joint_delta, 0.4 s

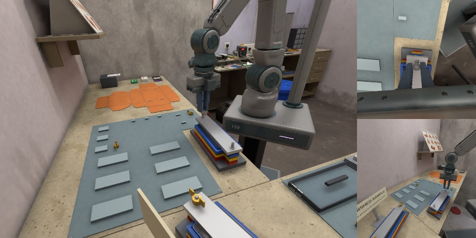R joints 50 1 19 134 -1 46 -87, 332 -168 105, 0 -1 -100, -84 55 0, 15. Torso joints 419. Base. Camera 879 37 371, -77 -43 -47, -47 88 -4

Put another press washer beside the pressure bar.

R496516500511492473510498 B500500500
